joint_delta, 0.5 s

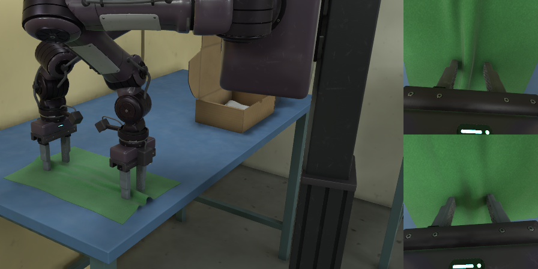R joints 83 -9 -126 42 -60 19 -15, 570 3 13, 0 0 -100, 28 96 0, 54. L joints 89 20 -126 113 -56 -15 -17, 326 73 13, 0 0 -100, -29 -96 0, 44. Torso joints 771. Base. Camera -65 1013 560, 22 -90 -37, -96 -26 5

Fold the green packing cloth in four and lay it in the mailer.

R499501500501501499500481 L499501499499502499497477 B500500500
